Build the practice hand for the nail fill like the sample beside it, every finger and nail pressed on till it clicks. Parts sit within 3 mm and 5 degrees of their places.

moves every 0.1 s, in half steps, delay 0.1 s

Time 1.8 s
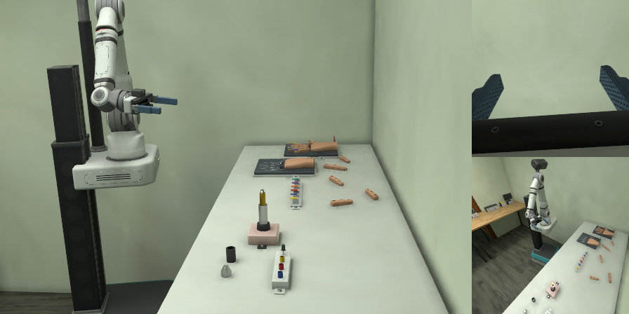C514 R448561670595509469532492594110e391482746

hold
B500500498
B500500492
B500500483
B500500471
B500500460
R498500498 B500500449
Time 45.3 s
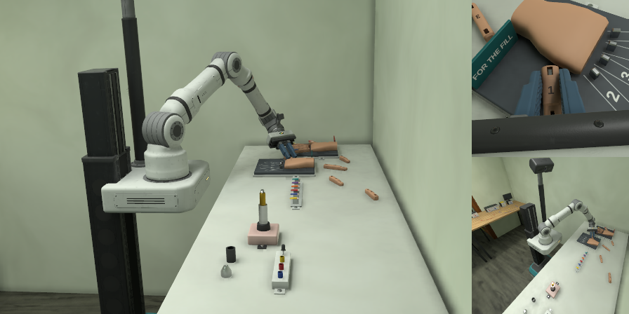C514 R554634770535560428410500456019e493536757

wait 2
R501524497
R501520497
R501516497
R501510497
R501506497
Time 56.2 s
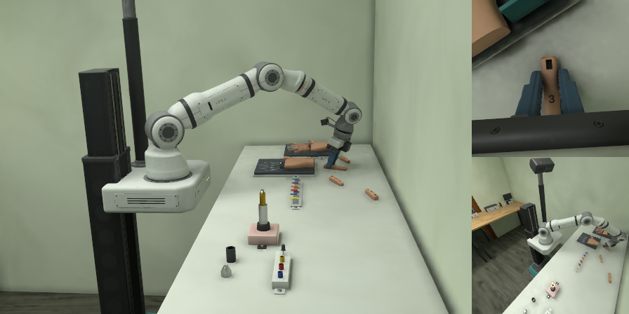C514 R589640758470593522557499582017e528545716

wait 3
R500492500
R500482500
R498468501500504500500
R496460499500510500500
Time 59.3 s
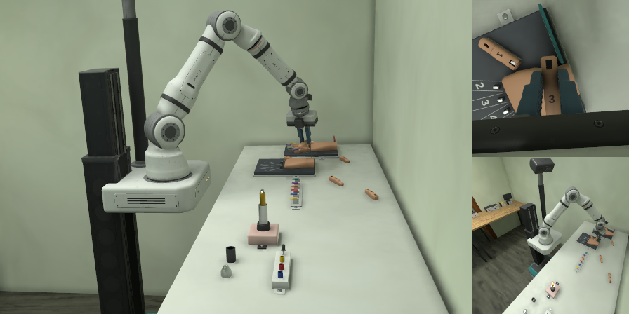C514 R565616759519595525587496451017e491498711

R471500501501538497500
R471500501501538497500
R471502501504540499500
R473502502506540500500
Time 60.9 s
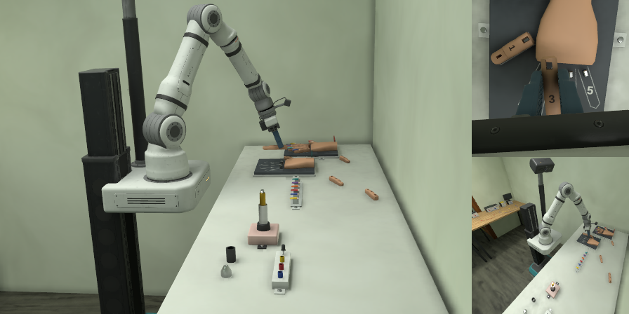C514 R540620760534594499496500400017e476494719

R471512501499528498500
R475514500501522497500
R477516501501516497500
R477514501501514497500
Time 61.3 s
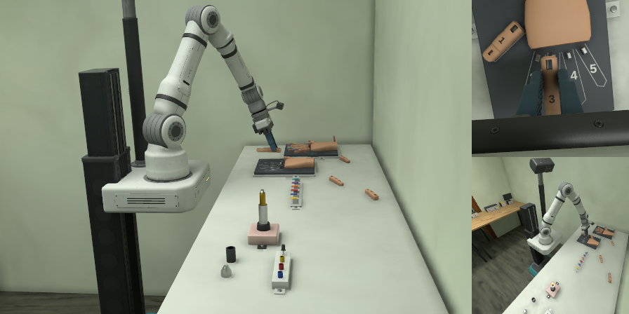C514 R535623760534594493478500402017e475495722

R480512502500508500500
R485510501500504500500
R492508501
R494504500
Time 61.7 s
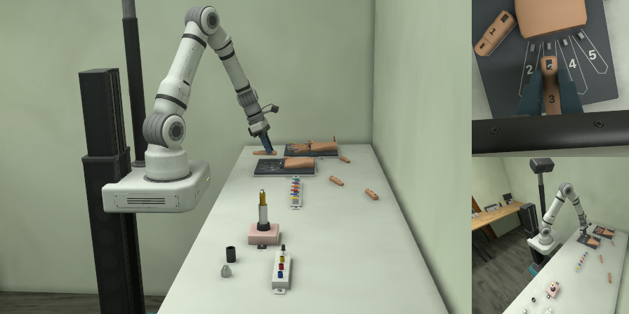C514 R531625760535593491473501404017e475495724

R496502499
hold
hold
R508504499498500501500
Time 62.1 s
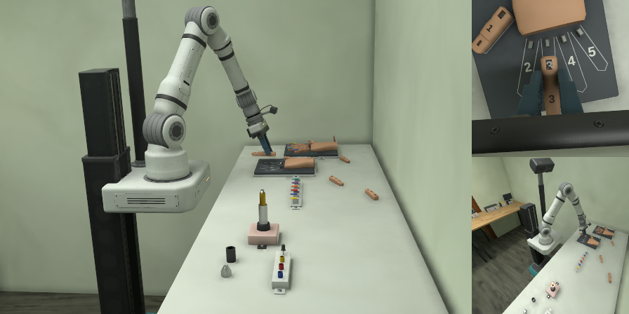C514 R530626760535593491473501404017e474495724

R516508497
R523512494498502501500
R525512494
R523514494498500501500
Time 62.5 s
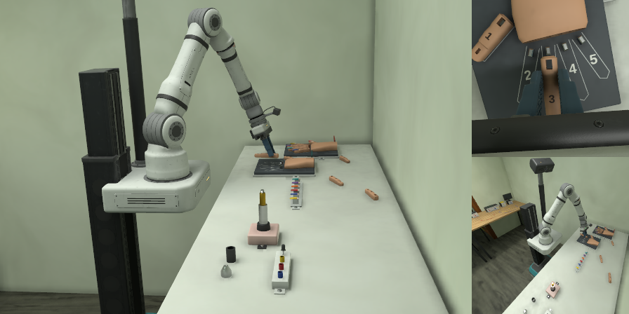C514 R535628760534593489472499404017e478497725

R518518496
R512516498
R506512498
R502508499
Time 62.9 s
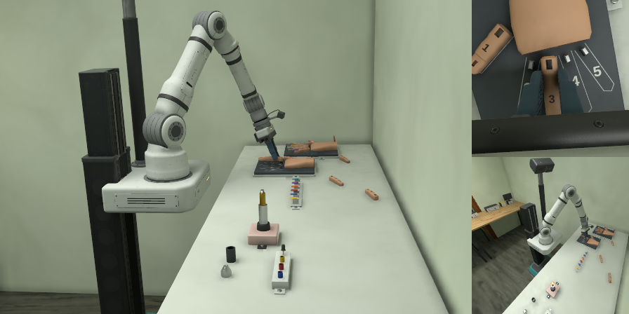C514 R537631759534593489472499404017e481500727

R500508500
R500508500
R500508500
R500508500
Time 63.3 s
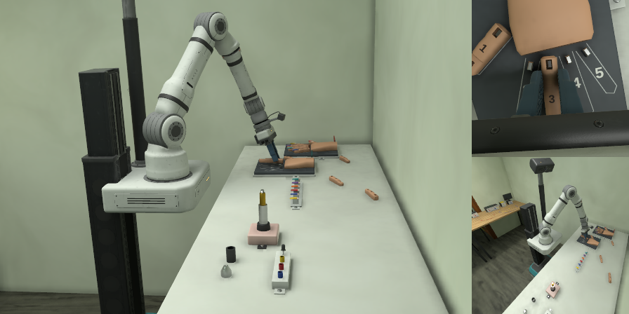C514 R537633759534593489472499404017e482501728

R500510500
R500512500
R500512500
R500512500
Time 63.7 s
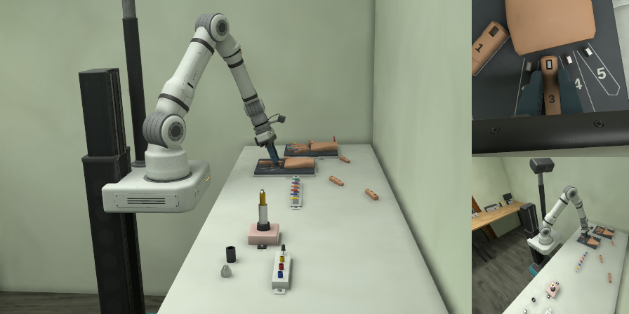C514 R537635759534593489472499404017e483502729

R500514500
R500518500
R500522500
R500526500
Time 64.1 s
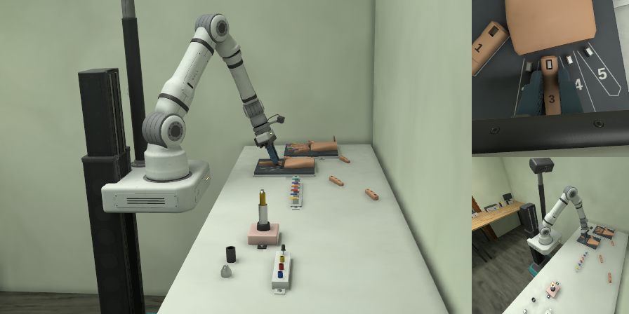C514 R537635759535593489472499404017e483502729

R500528500
R500530500
hold
hold
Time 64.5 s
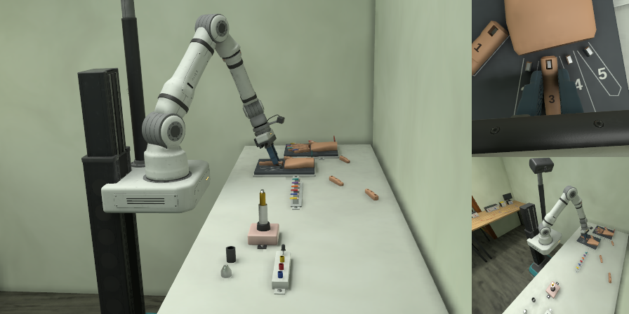C514 R537635759536593489472499404017e483502730

R500526500
R500522500
R500518500
R500512500
R500508500
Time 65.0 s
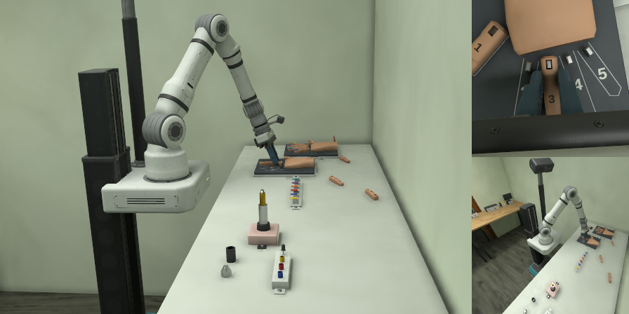C514 R537635759535593489472499404017e483502729

R500502500
R500500500
R500496500
hold
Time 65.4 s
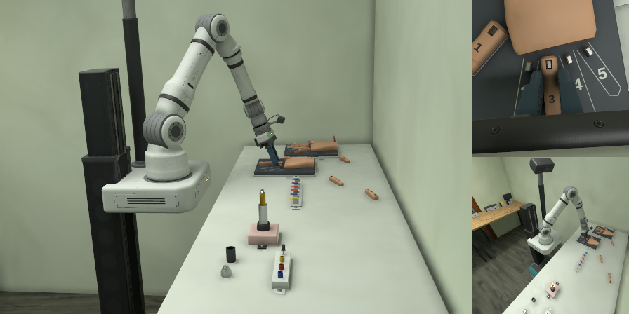C514 R537635759534593489472499404017e483502729

R500494500
hold
hold
R500494500500500500510
R500494500500500500508
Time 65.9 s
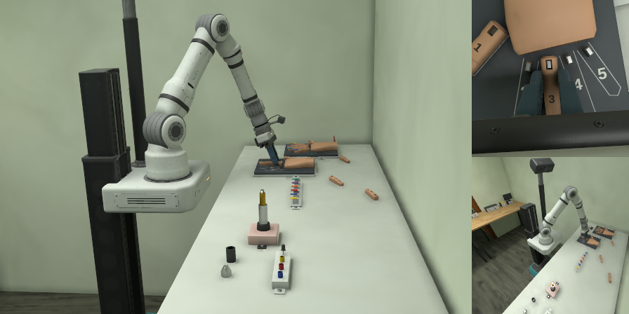C514 R537635759534593489472499404017e483502729

hold
hold
hold
hold
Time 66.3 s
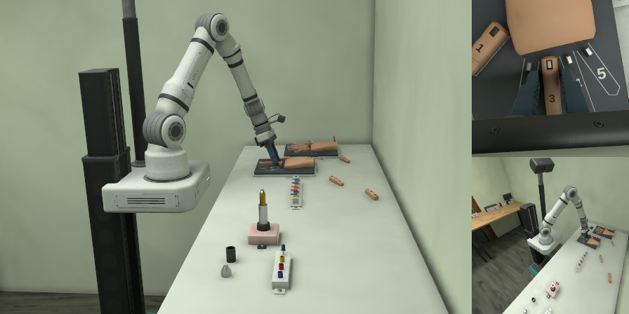C514 R537634759534593489472499404025e482501728

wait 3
R500488500
R500476500
R503464501500498500500
R507460502500494500505
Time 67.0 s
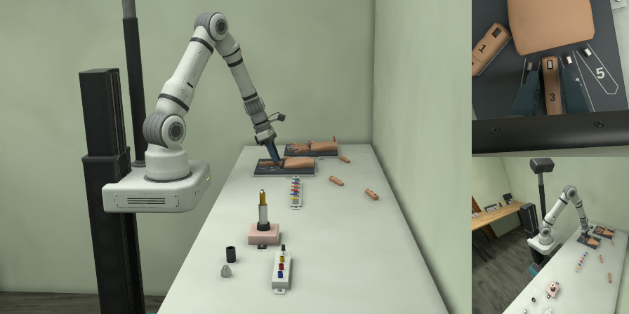C514 R537632759534593489472499404025e481500727

R516458503500486500500
R523462505499480503500
R532468507501474504500
R534476508504470505500
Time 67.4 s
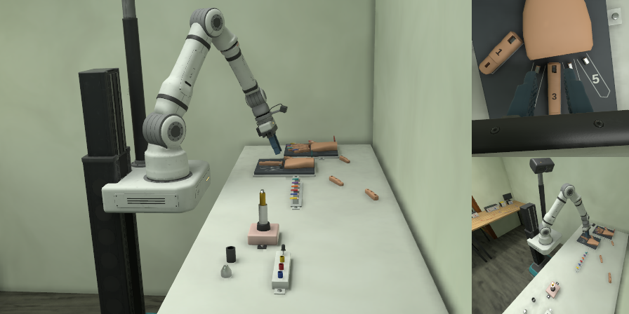C514 R541623760534594493483498401030e479496722

R539480508508468506500
R542482512510466505500
R544486513511464501500
R544490511510462497500
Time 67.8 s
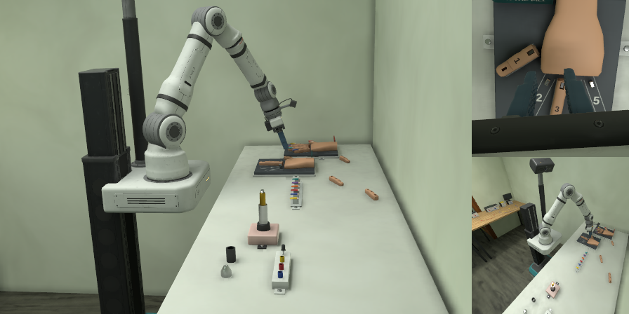C514 R549619762531595506506504400030e482496717

R543492509508462493500
R541494510505462490500
R539496510499462485500
R537498509497464484500
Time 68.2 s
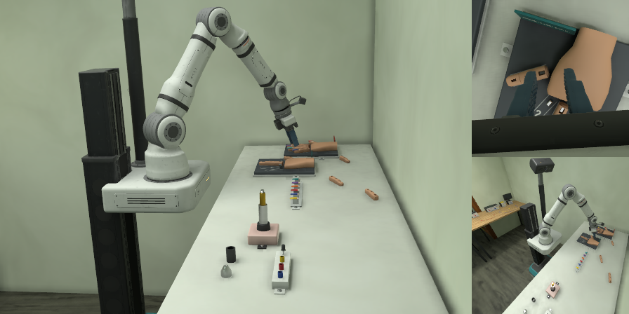C514 R558618764532593519532508406030e486497716

R537498511495464485500
R537498509491464486500
R537500509487464487500
R535500510487464487500
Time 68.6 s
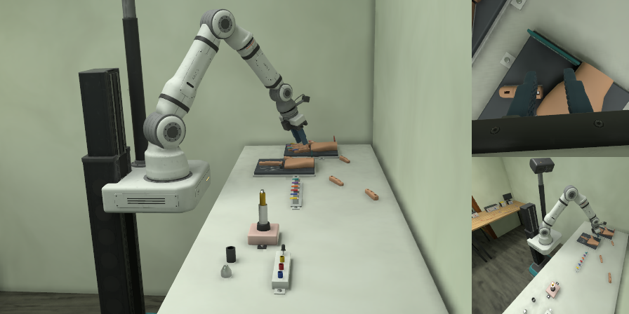C514 R566618766536590523556499417030e489500716

R535500510487464492500
R537500509487464494500
R539502510489464499500
R541504510493464504500
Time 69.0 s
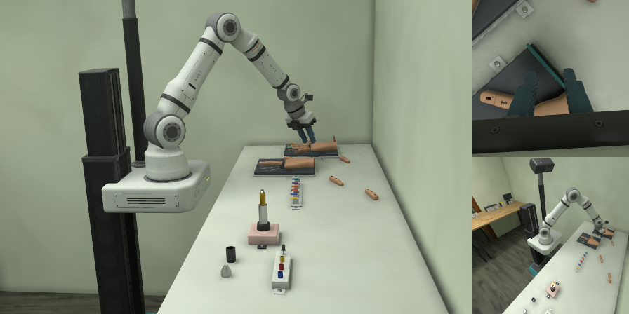C514 R573618769535590525575489435030e494503717

R541504510501462508500
R539506510507462508500
R539504510511462507500
R537506511513464506500
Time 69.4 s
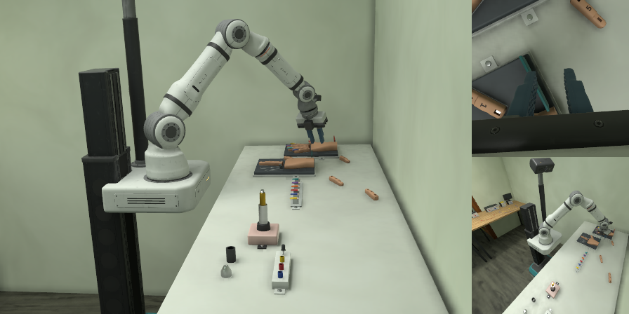C514 R581619771522592533590494456030e504510716

R535506510514464504500
R534508508513462502500
R534510508513462500500
R535512510513464500500
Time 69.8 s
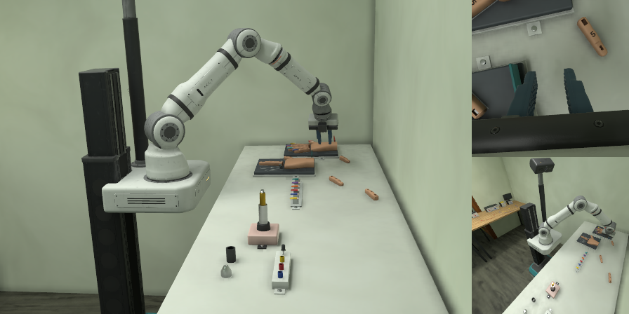C514 R589620773509588546598500481030e513519715

R537514511513464500500
R539514510512464498500
R541516510510466499500
R539518508506470500500
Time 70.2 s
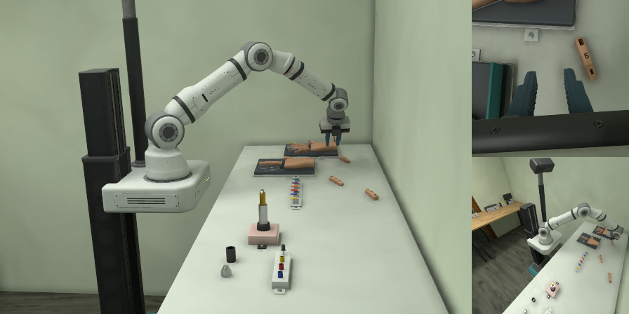C514 R597623775496584554600500507030e523532714

R535520510504474501500
R533520510504478501500
R532520507502484499500
R527520506502490499500
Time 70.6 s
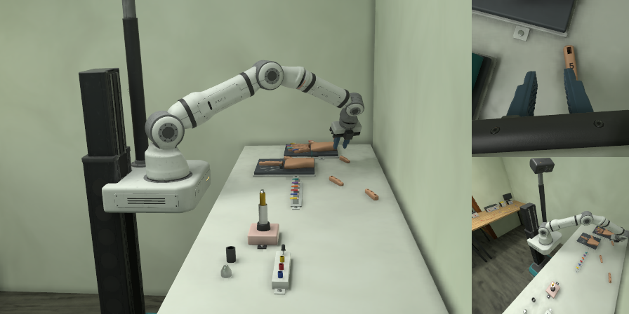C514 R604627777486582555597500525030e530549716

R521514506502494499500
R514510504
R507506502
R503502501
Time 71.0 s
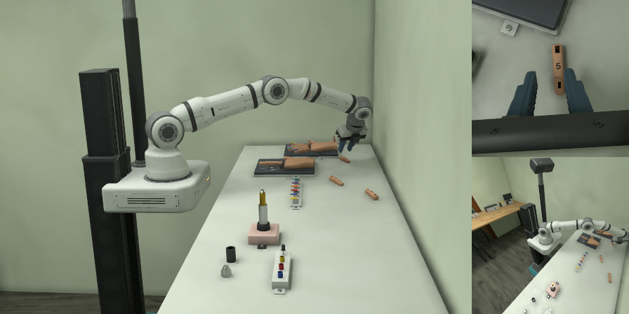C514 R608630778484582555596500529030e533558716

hold
R501500502
hold
R500500500
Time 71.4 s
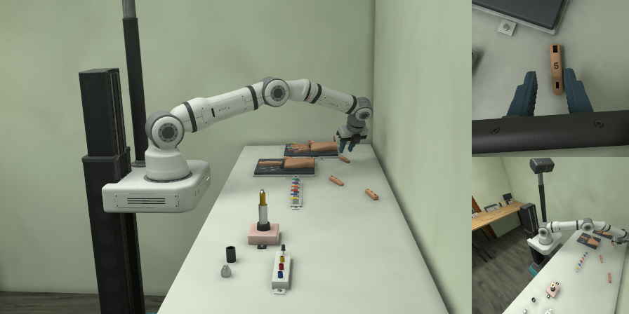C514 R608631778484582555596500528030e533558716

R500500500
R501506504
R504514511500502500500
R504522518
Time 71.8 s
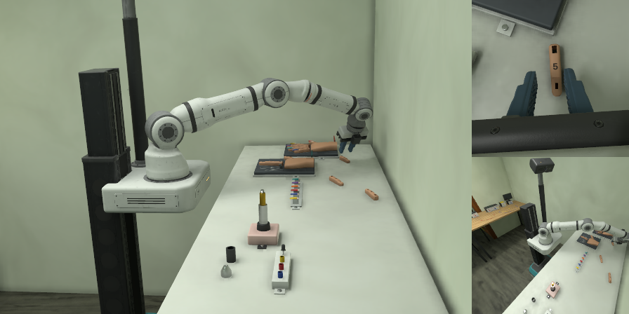C514 R609632779484582555596500528030e533560717

R502524520501502502500
R499526521501502502500
R497524522
R494520521
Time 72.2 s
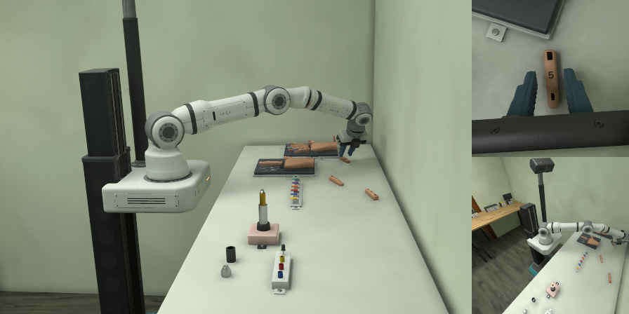C514 R609637783484582555596501527030e534567719

R495516518
R497512511
R498508507
hold
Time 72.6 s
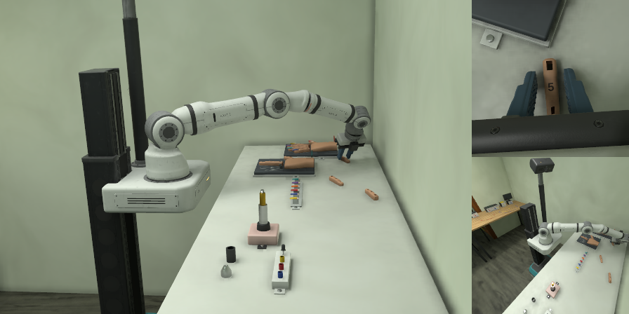C514 R608640786484582556596501527030e533569720

hold
hold
R500498500500500500470
hold
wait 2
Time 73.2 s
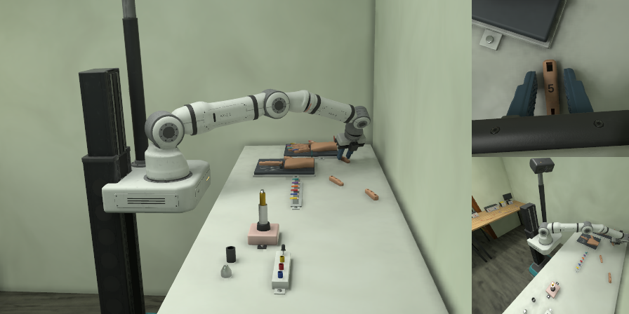C514 R608640786484582556596501527023e533569721

hold
hold
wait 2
R500492500
R500480500
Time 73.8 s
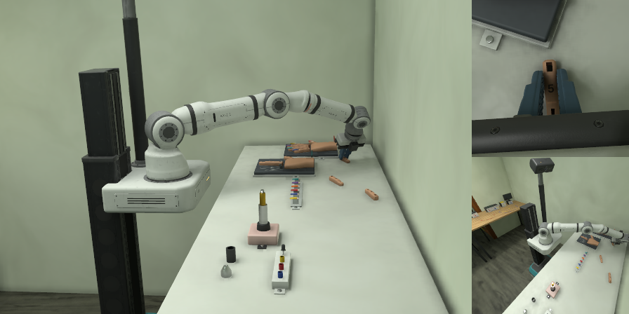C514 R608640786484582556596501527014e533569721

R500466500
R497456499499502498500
R495446497500506500500
R492434496500510500500
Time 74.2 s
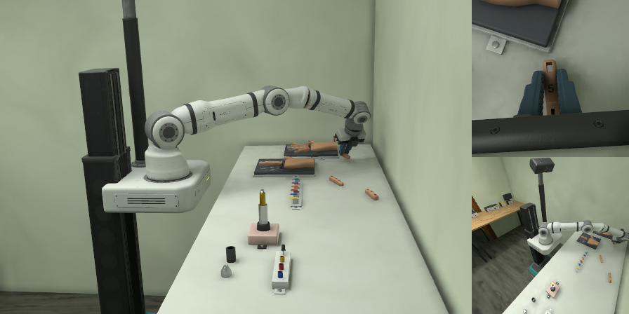C514 R608634786485582556596500526014e533565720

R487424494501516502500
R480416490499524503500
R467412483498530501500
R455416477500536500500
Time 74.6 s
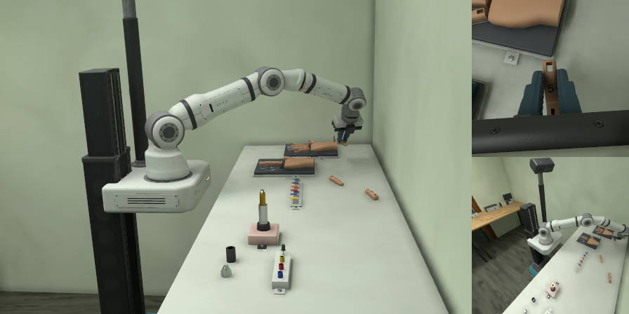C514 R606620785490582557599501515014e528546719

R441434469500538500500
R433454463498538501500
R431476462498538501500
R429488462497538503500
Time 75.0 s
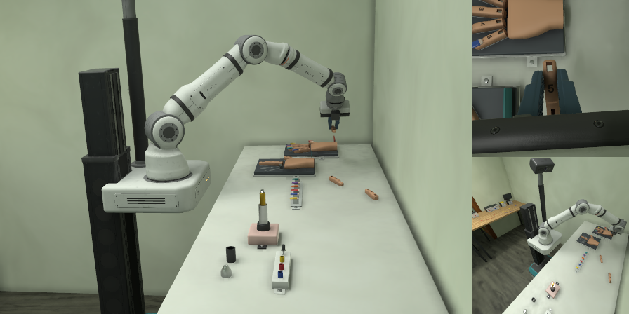C514 R593605778508582557599500485014e509513712

R429498462497538503500
R431500462496538501500
R431502464498540501500
R431500464498540501500
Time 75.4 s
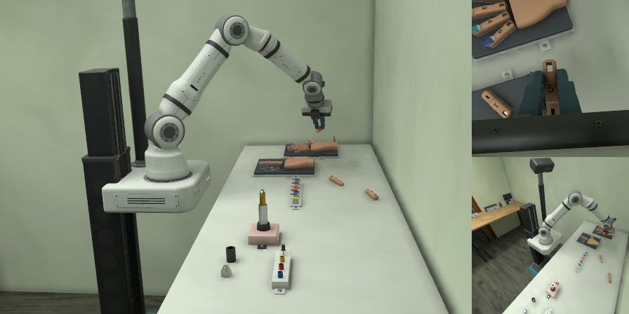C514 R581604771521583552592501462014e498503709

R431502464498538501500
R433500463497538499500
R431500462497538499500
R426500461500538500500
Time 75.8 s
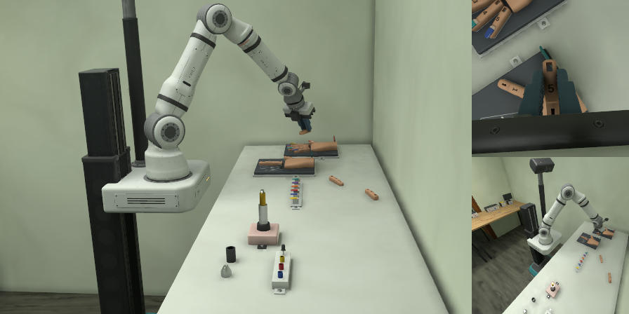C514 R565604762537583542576499435014e480491705

R421504458502538499500
R421508456503538497500
R419520457503538497500
R421536456502538499500
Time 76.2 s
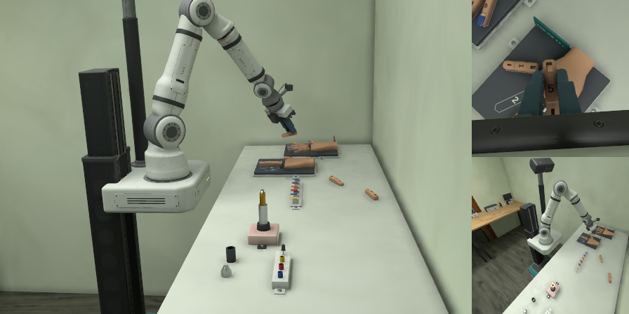C514 R549605754548582531555499416014e468486702

R430552460501534502500
R443560468501530502500
R459562478501524502500
R472558484498516501500
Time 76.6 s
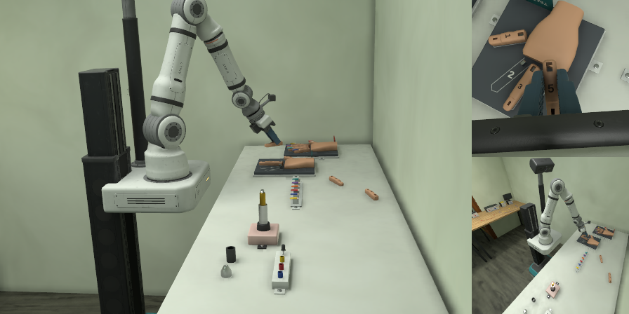C514 R535615746554582520534500406014e467487706

R482548489498510501500
R487538492
R492526496
R495518497
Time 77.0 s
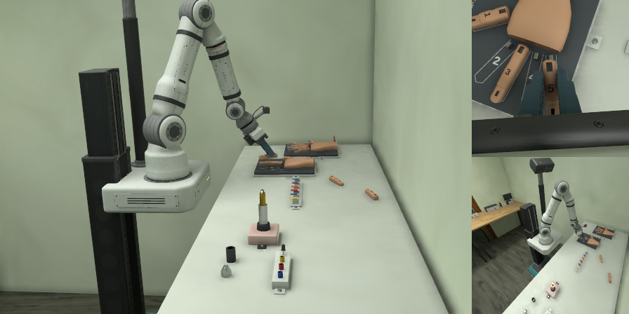C514 R531624744555582516528500404014e473490712

R497510499
R497506499
hold
R500502500
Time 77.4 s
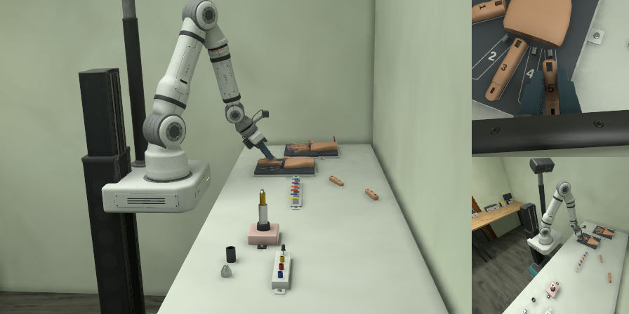C514 R531626744555582516528500404014e474491713

hold
hold
hold
R507502502
R516506503
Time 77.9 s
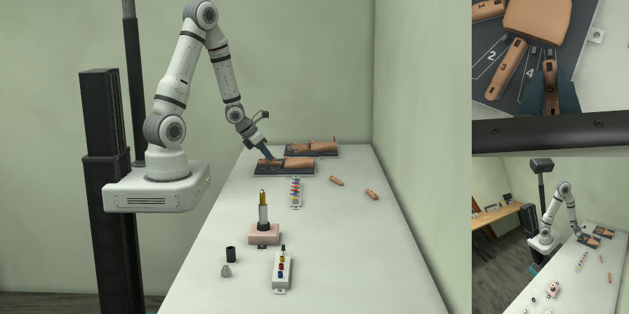C514 R531627744555582516528500404014e474491713

R523508505
R525508506
R521510506502502499500
R518512505
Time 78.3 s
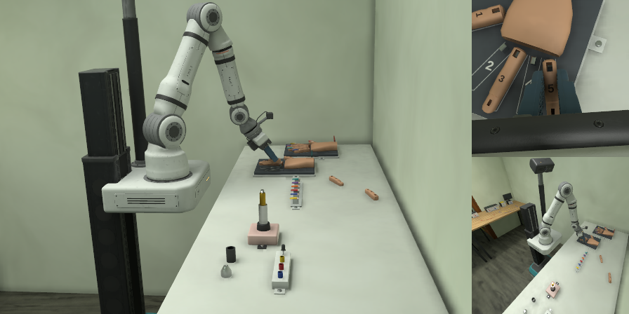C514 R536629745555582516528500404014e478493715

R512510505
R507510502
R503508501
R503506501
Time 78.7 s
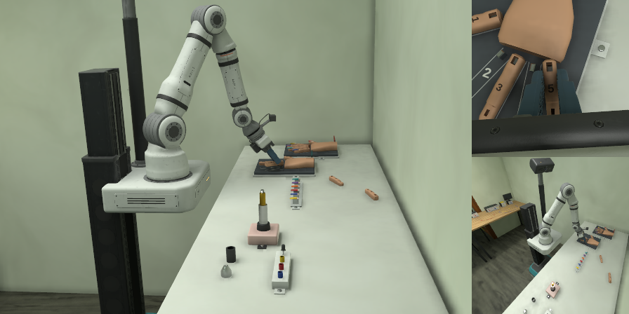C514 R538631746555582516527500404014e481495717

R500506500
R500508500
R500510500
R500514500
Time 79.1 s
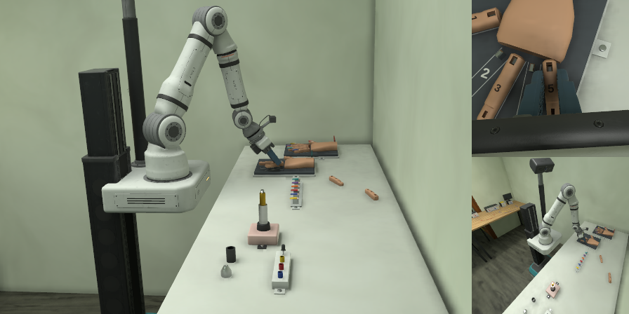C514 R538632746556581516527500404014e482496717

R500520500
R500524500
R503524501
R500514500
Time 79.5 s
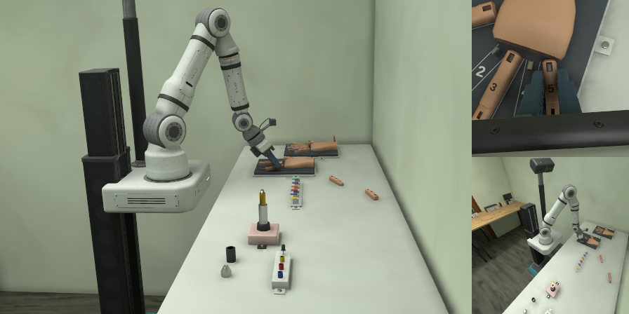C514 R538635746556582516527500404015e484498719

R500518500
R502524499
R502526499
R502530499
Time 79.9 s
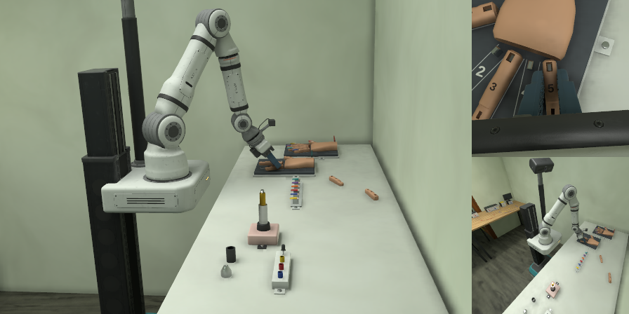C514 R538635746557580517527501404014e485498720

R502532499
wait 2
R502530499
R500526500
R500520500
